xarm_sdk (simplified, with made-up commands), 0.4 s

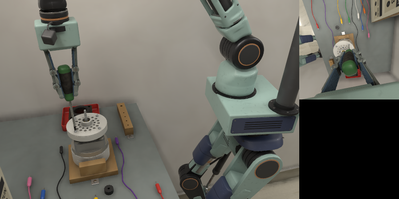R 559 155 300, 0 1 -100, 96 29 0, 26. Base. Camera 385 810 642, -6 -86 -51, -100 7 0
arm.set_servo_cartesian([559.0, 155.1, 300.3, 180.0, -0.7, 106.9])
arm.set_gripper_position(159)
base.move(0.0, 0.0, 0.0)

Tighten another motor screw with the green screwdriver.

arm.set_servo_cartesian([559.3, 155.3, 293.7, 179.8, -0.5, 120.9])
arm.set_gripper_position(0)
base.move(0.1, -0.1, 0.0)
